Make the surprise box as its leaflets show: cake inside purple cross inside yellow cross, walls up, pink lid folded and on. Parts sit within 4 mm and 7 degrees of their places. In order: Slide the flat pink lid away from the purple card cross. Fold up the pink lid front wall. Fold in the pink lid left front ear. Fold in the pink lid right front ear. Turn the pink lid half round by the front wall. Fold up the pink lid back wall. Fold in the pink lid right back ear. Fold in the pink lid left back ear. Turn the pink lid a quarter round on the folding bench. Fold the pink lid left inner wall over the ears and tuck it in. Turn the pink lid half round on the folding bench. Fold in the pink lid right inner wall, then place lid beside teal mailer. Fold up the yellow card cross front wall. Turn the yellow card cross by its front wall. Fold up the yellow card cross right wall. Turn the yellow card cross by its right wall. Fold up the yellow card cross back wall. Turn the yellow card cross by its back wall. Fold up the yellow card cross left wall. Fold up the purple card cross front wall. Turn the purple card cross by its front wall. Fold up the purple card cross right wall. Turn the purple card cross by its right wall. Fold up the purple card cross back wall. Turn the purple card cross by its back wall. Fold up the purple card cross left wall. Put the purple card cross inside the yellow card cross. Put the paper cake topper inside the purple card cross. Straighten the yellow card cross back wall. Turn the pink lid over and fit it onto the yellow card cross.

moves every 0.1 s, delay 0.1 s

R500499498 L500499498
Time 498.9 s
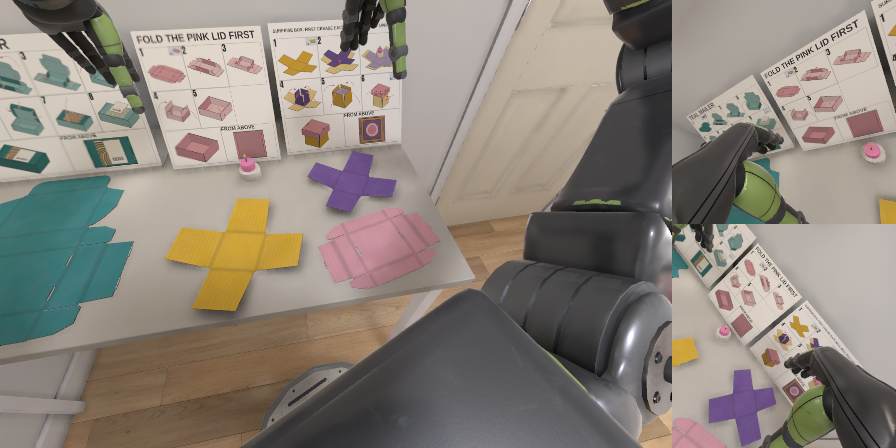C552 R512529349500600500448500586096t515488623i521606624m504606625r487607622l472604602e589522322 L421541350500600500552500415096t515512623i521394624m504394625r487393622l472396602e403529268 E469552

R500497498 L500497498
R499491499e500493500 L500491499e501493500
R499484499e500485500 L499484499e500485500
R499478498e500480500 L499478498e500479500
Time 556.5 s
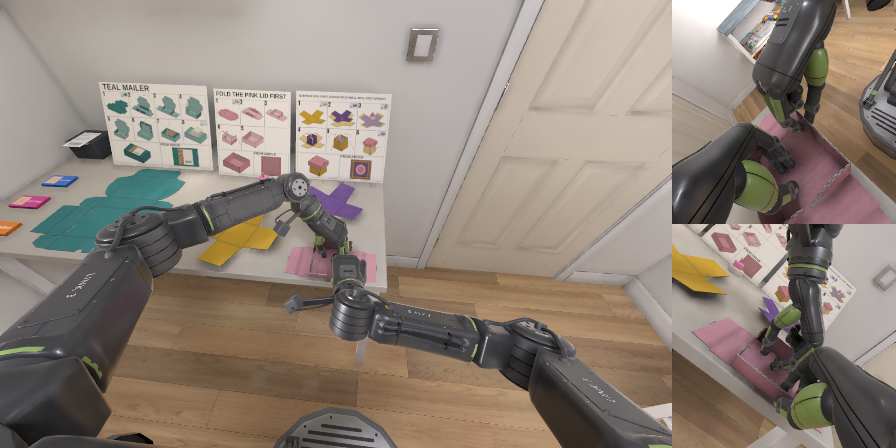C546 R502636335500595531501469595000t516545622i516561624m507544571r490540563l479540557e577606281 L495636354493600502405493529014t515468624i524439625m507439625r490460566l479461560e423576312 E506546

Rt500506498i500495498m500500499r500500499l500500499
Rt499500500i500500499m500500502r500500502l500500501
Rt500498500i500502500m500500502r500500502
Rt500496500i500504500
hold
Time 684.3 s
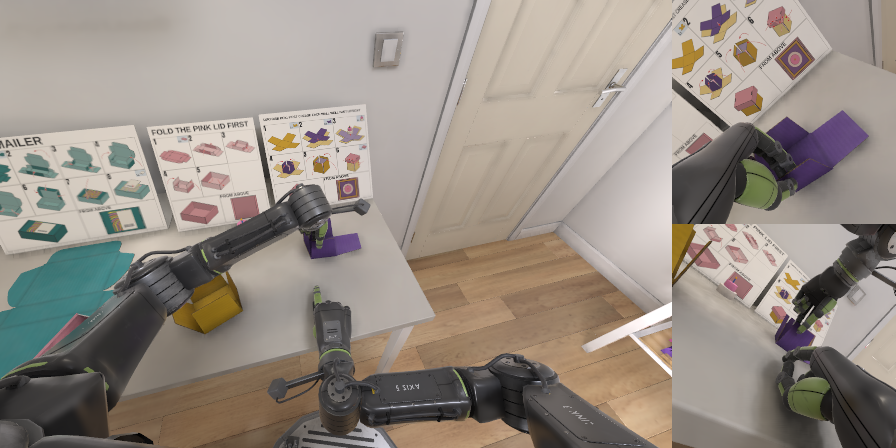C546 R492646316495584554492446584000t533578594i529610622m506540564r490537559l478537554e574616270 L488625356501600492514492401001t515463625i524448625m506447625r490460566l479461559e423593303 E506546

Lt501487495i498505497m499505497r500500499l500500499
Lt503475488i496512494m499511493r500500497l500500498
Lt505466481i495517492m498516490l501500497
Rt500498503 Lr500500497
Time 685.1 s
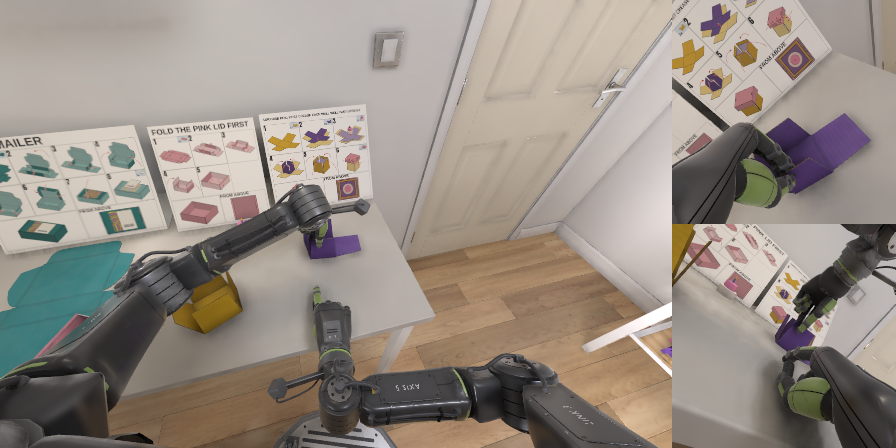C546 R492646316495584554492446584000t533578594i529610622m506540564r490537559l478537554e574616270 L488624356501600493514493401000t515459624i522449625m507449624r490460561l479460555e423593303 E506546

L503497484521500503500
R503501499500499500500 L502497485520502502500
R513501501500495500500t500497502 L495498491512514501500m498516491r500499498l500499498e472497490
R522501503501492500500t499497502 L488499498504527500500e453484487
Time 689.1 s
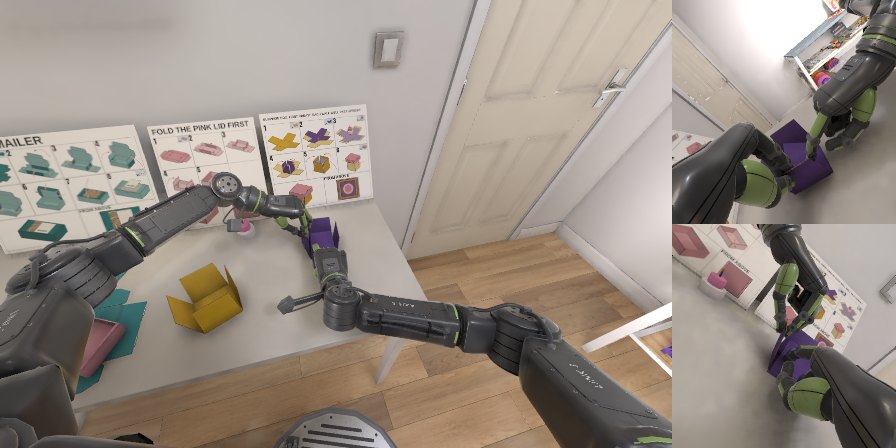C546 R491640346493591542486458589000t533578594i529610621m506540564r490537559l478537554e573603285 L476625364530595503406530483000t514460624i522450625m505449625r490457556l478459551e400580298 E506546

R500510504500500499500
R500507502
R500504501500500500500i499500501
R501504500i500500501
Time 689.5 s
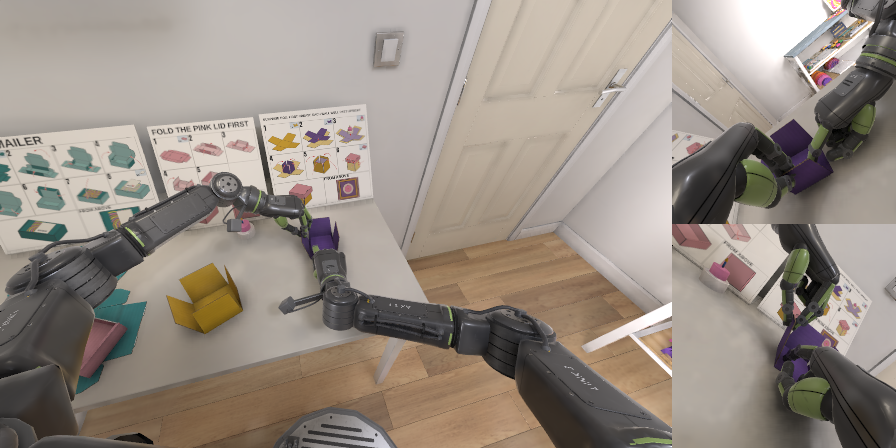C546 R490645348493590542485457589000t533578594i529611620m506540564r490537559l478537554e572604285 L476625364530595503406530483000t514460624i522450625m505449625r490457556l478459551e400580298 E506546

Ri500498502
Ri500496502
hold
Ri501497501
R502501499i501497501
R503494494500500500500i501496501e503497502
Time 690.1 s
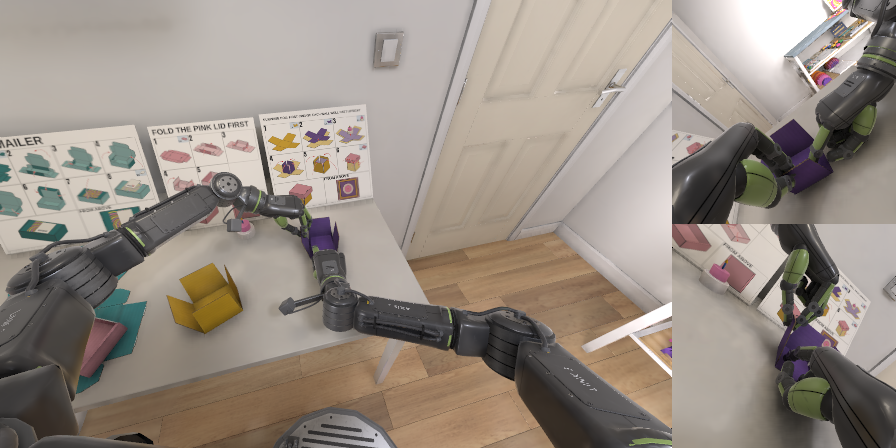C546 R490645348492590543486456589000t533578594i528612621m506540564r490537559l478537554e571605285 L476625365530595504406530483000t514460624i522450625m505449625r490457556l478459551e400580298 E506546

R504486487502500500500i500495502
R505485476505500501500i500497501
R506490466506500501500i500501500
R508498457506501501500e511512483
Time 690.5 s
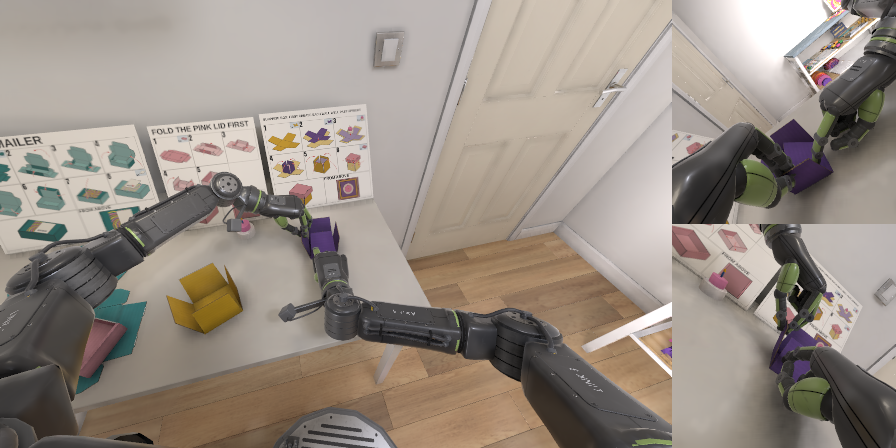C546 R491641343492588546486453587000t533578594i529608622m506540564r490537559l478537554e575605283 L476625364530595503406530483000t514460624i522450625m505449625r490457556l478459551e400580298 E506546

R509504451505501501500e511513481 L503504498499500503500
R509512452503500501500e509515478 L510501499497501512500
R508517459502500500500e507514478 L516498500496501520500
R505512476 L512499500498500516500
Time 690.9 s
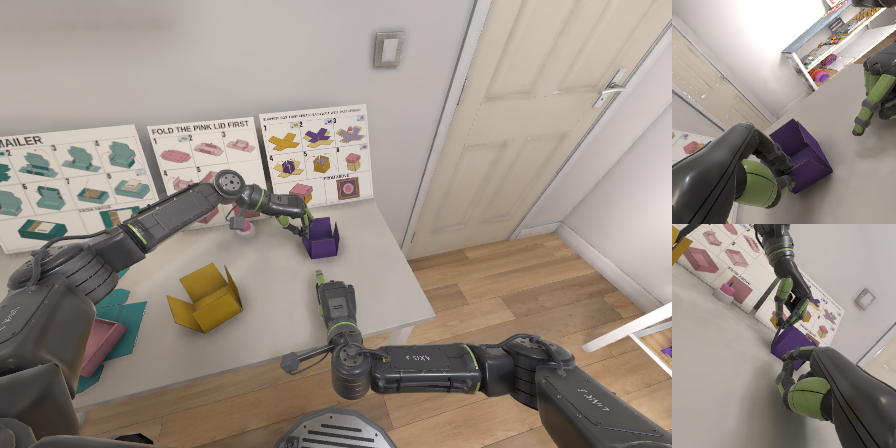C546 R495642324491585553487447583000t533578594i529610622m506540564r490537559l478537554e580611275 L478624365523597502404523483000t514460624i522450625m505449625r490457556l478459551e402578301 E506546

hold
R500500498
L499500499
Rt500499502
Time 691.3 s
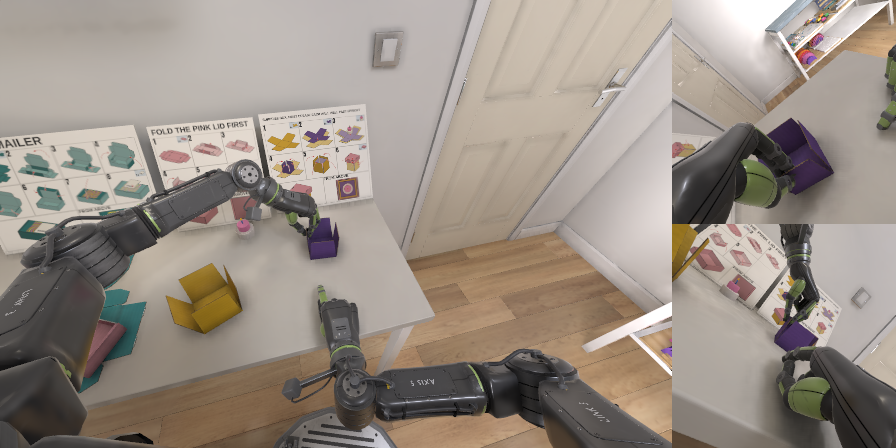C546 R495646317491584554487446583000t533579593i529610622m506540564r490537559l478537554e580613271 L480624365510600500402510482000t514460624i522450625m505449625r490457556l478459551e405574304 E506546

Lt504469484m499516490
R500497499t500498502 Lt503472486i497515492m499514491
R501483500 Lt502478490i498512494m499511493
R503468501 L500498499t501482493i499510496m499509495
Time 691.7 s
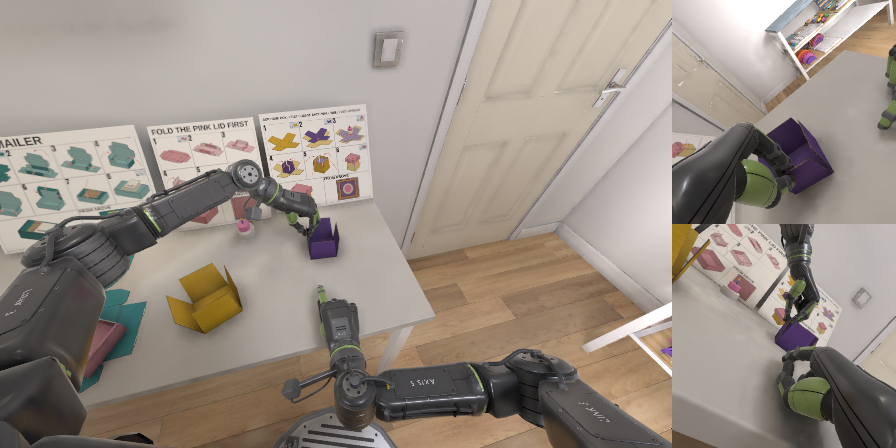C546 R495645317491584553487446583000t533578595i529610622m506540564r490537559l478537554e580613271 L480624365510600500402510482000t514460624i522450625m507449624r490457556l478459551e405574304 E506546

R516467507501498500500t500500499e519484510 L500486499t501485494i499508497m500508496
R530473514501497500500t500501499e535475508 L501472499t501486495i498506498m502505497
R538476518500496500500e543471503 L502459499t501488496i498504498m500506497
R539476517500496500500e543469498 L502453497t500489496e496477504
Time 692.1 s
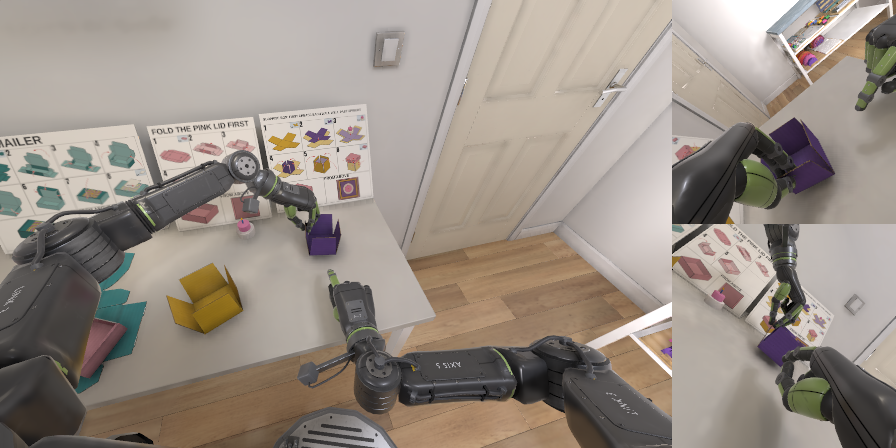C546 R504632321490584554484445582000t533578595i529610622m506540564r490537559l478537554e588607274 L480617364510600500402510482000t514461624i524450625m506449625r490457556l478459551e404572304 E506546

R538476517500496500500e542467495 L500454487t500490497m500505497
R537476517500496500500e540465492 L498460475500499500500
R537477517500497500500e537465488 L496477462500496498500t500491497
R537477518500497500500e535464485 L495491454500492496500i499504499m499505498
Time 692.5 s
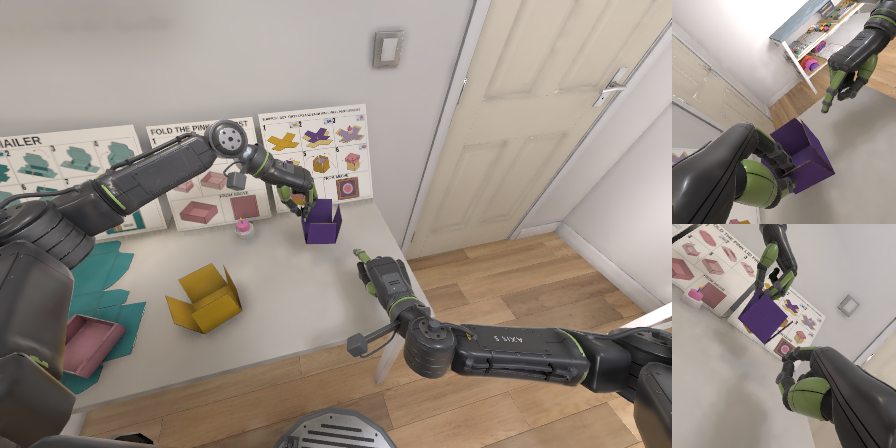C546 R520621329487584553479446581000t533578594i529610622m506540564r490537559l478537554e606592272 L479599357510600501402510481000t514461624i524450625m506449624r490457556l478459551e399562303 E506546

R537477518500496500500e532464482 L495499450501490494500
R537477517500496500500e528466480 L496499453501491494500
R537476518500496500500e525467479 L498499470500495496500
R535479517500497501500e519472480 L500499490t501491497
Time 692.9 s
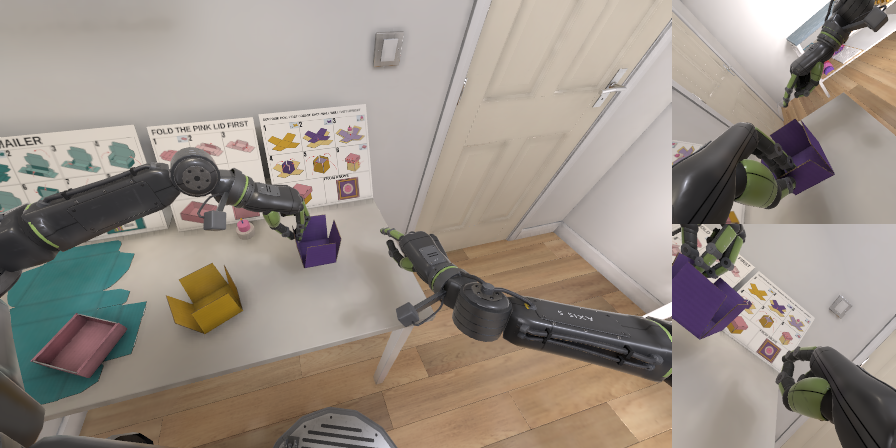C546 R536612337484584552474446580000t533578594i529610622m506540564r490537559l478537554e620577264 L477598338517598504407518468000t514462624i524450625m505449625r490457556l478459551e384561290 E506546

R522487511
R508495503
L500499499
hold
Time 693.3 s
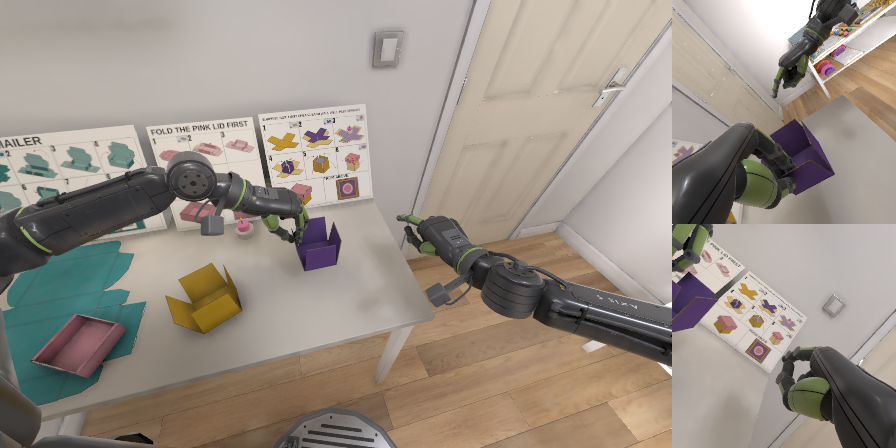C546 R544607341482584551473446580000t533578594i529610622m506540564r490537559l478537554e625569258 L477598337518598503407518468000t514462624i524450625m505449625r490457556l478459551e383561288 E506546

hold
hold
hold
R499500499
hold
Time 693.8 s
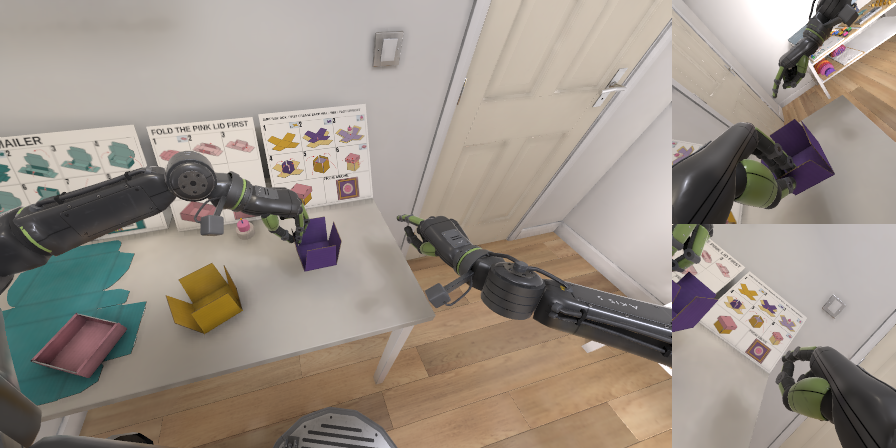C546 R544607341482584551474446580000t533578594i529610622m506540564r490537559l478537554e625569258 L477598337518598503407518468000t514462624i524450625m505449625r490457556l478459551e383561289 E506546

hold
hold
B500502504
B498508516
B495516533
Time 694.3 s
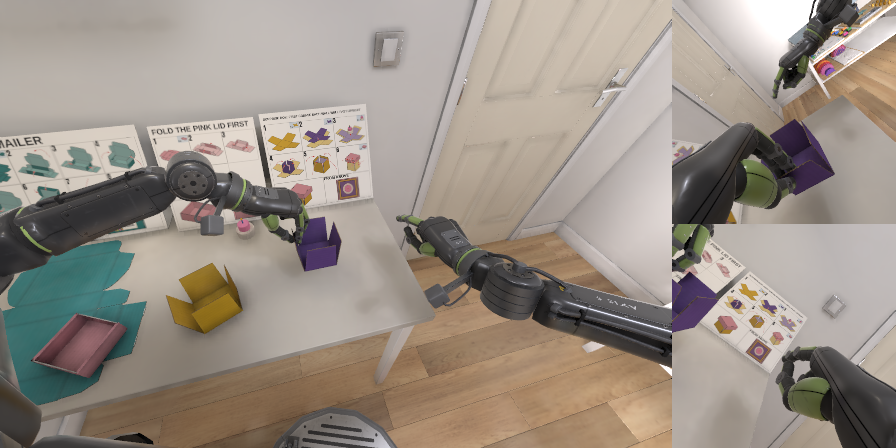C546 R543607341482584551474446580000t533578594i529610622m506540564r490537559l478537554e624569259 L477598337518598503407518468000t514462624i524450625m505449625r490457556l478459551e383561289 E506546

B493523549
B492528560
B491530565
B490530565
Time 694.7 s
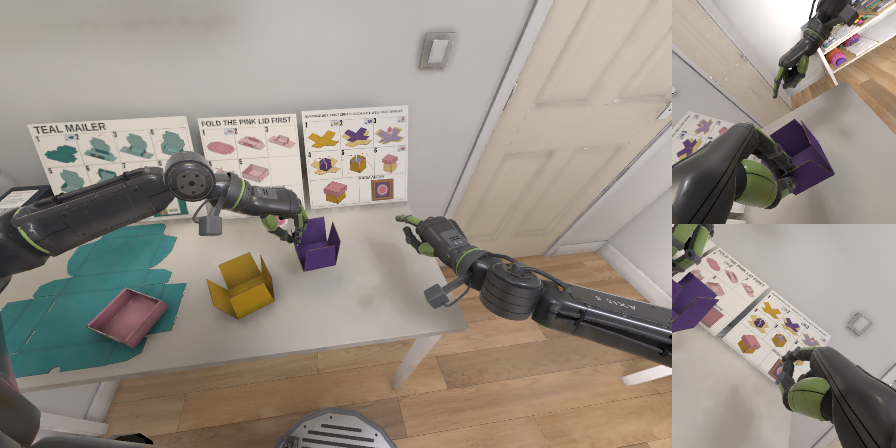C546 R543607341482584551474445580000t533578594i529610622m506540564r490537559l478537554e624570259 L477598337518598503407518468000t514462624i524450625m505449625r490457556l478459551e382561288 E506546

Li498505498m500504498 B491528560
B493523550
B495516535
B497509519
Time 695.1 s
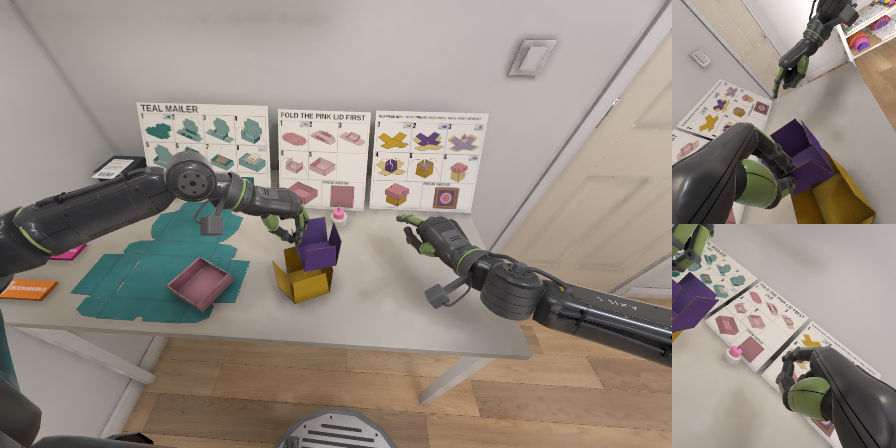C546 R544607341482584551473446580000t533578594i529610622m506540564r490537559l478537554e626569259 L478598337518598503407518468000t514462624i523450625m506449625r490457556l478459551e384561289 E506546

hold
hold
hold
hold
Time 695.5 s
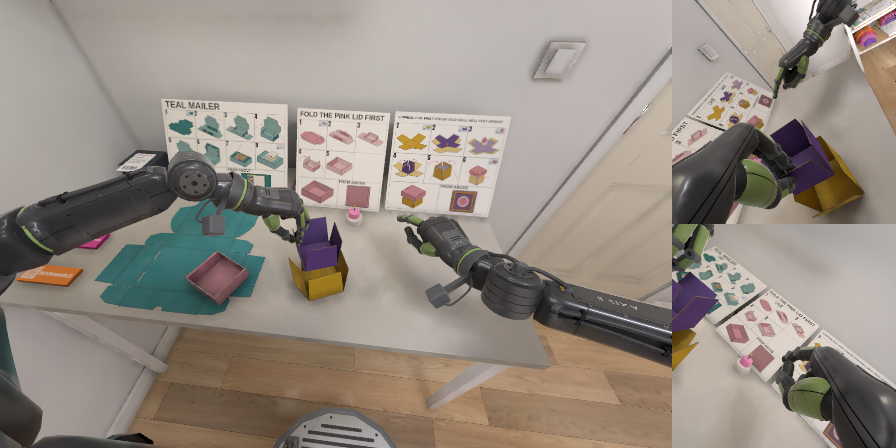C546 R544607341482584551474446580000t533578594i529610622m506540564r490537559l478537554e625569258 L478598337518598503407518468000t514462624i523450625m506449625r490457556l478459551e384561289 E506546

hold
hold
hold
hold
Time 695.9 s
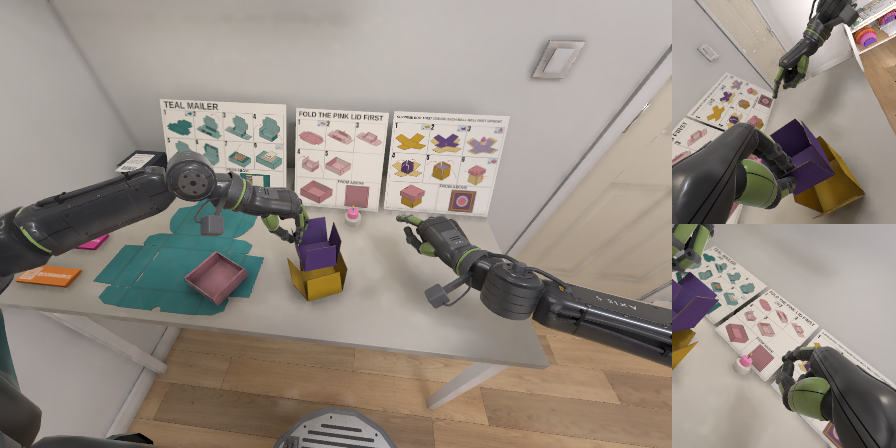C546 R543607341482584551474446580000t533578594i529610622m506540564r490537559l478537554e625569259 L477598337518598503407518468000t514462624i523450625m506449625r490457556l478459551e383561289 E506546

L500500499
L500504498501498497500
L499509498501497495500
L499516498501498497500
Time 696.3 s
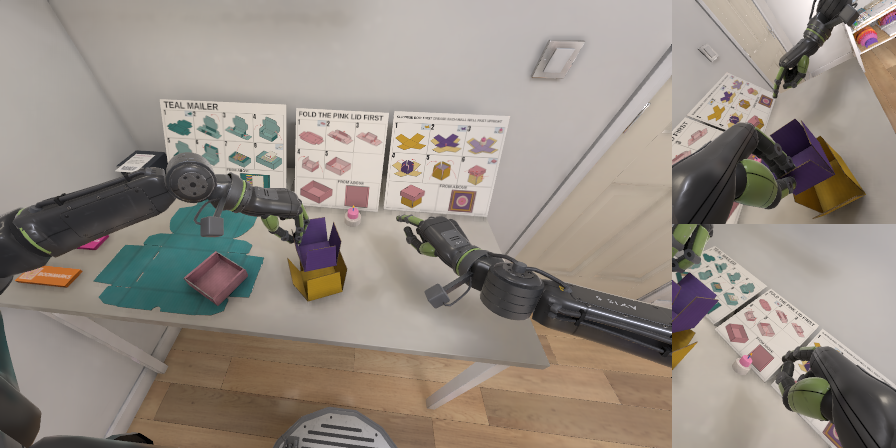C546 R543607341482584551474446580000t533578594i529610622m506540564r490537559l478537554e625569259 L477599337519598504408520467000t514462624i523450625m506449625r490457556l478459551e382562288 E506546

L500522498
L501528497
L502531496
L504529495499500503500t502491498
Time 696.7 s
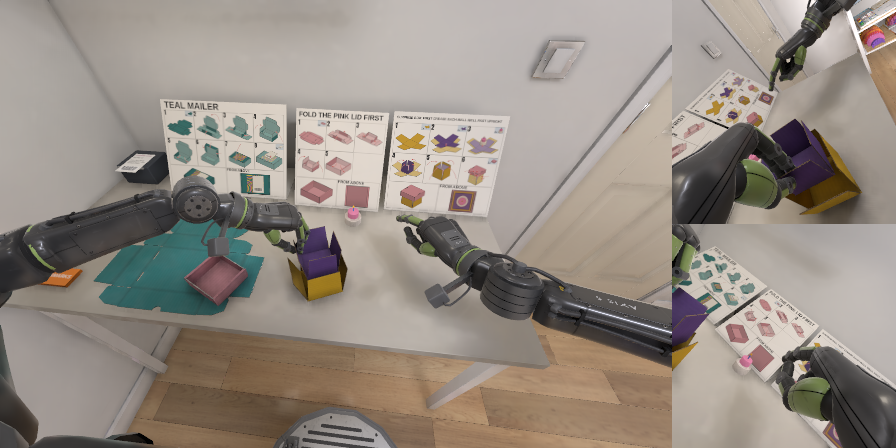C546 R543607341482584551474446580000t533578594i529610622m506540564r490537559l478537554e625569259 L477609337522597505409522466000t514462624i523450625m506449625r490457556l478459551e382566286 E506546

L506525497498500507500
L506520499498500508500
L505514500498500506500
L503509500499500504500
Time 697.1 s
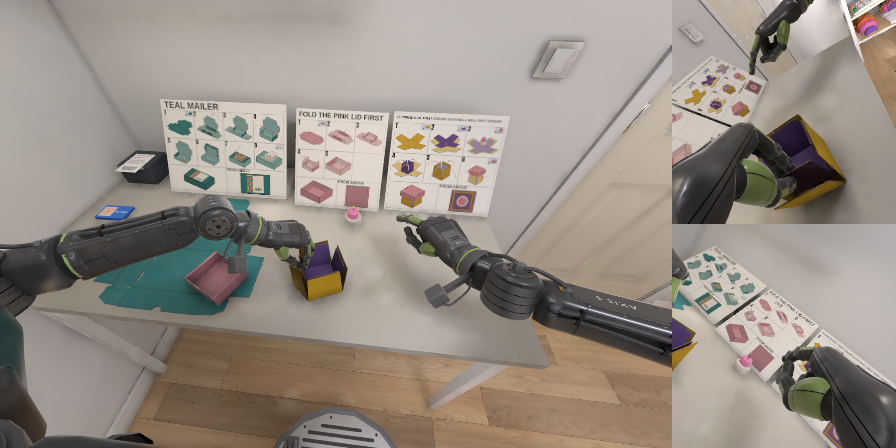C546 R543607341482584551474446580000t533578594i529610622m506540564r490537559l478537554e625569259 L479620336514599502407514465000t515462625i523450625m506449625r490457556l478459551e385569289 E506546

L501507500500500503500
L500503499500500502500
hold
hold
